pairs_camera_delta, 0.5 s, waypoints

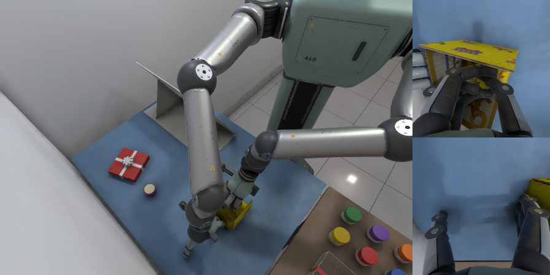R -11 327 763, 1 61 79, 67 -59 44, 126, tips 0 -76 145, 23 75 146, 0 74 146, -23 74 146. L 88 233 814, -27 76 59, 60 -34 72, 0, tips 0 0 145, 23 15 122, 0 -11 108, -23 16 122. Base. Camera 826, -3 -59 -81

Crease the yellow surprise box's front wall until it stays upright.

R: position x=+0 y=+0 z=+0 rotation rx=-0.1 ry=+0.0 rz=+0.0 thumb thumb_x=+0 thumb_y=+0 thumb_z=+0 index index_x=+0 index_y=+0 index_z=+1 middle middle_x=+0 middle_y=+1 middle_z=+0 ring ring_x=+0 ring_y=+1 ring_z=+0 | L: position x=-2 y=+5 z=+5 rotation rx=-0.2 ry=-0.2 rz=+0.2 thumb thumb_x=+0 thumb_y=+0 thumb_z=+0 index index_x=+0 index_y=+0 index_z=+0 middle middle_x=+0 middle_y=+0 middle_z=-1 ring ring_x=+0 ring_y=+0 ring_z=+0 | base forward=+0 left=+0 turn_left=+0.0
